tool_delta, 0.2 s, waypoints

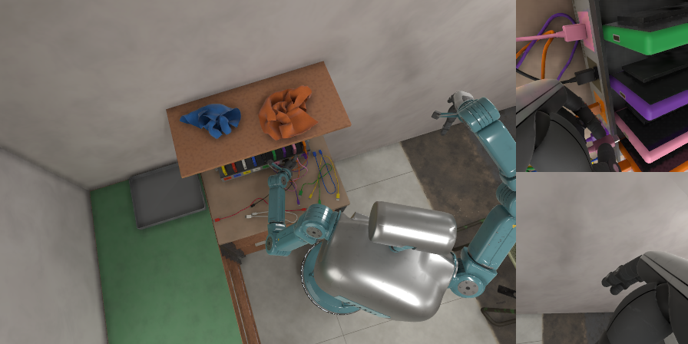R 511 999 517, 0 100 0, 39 0 92, 96, tips 15 -12 123, 21 106 124, 4 106 125. L 55 1559 622, 64 4 77, 13 -99 -5, 1, tips 18 -35 106, 19 -58 108, 7 -45 63. Base. Camera 1653, -9 94 33, 100 9 0

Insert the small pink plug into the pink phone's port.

R500500500 L500500500500500500499t500497498i501504498m500500501 B500500500
